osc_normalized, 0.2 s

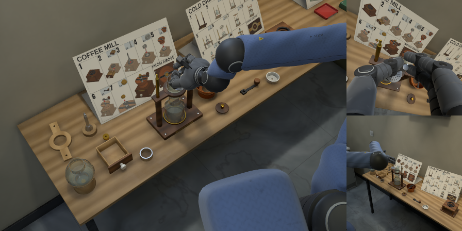R 741 -409 1115, 78 -12 -62, 15 -92 37, 1, tips 0 -12 177, 15 8 176, -15 14 179. Base. Camera 51 143 2059, 47 -36 -81, -61 -79 0

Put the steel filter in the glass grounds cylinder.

[0.089, -0.046, 0.001, 0.032, -0.006, 0.000, 1.00, 0.000, 0.000, 0.000, 0.000, 0.000, 0.000, 0.000, 0.000, 0.000, 0.000, 0.000, 0.000]
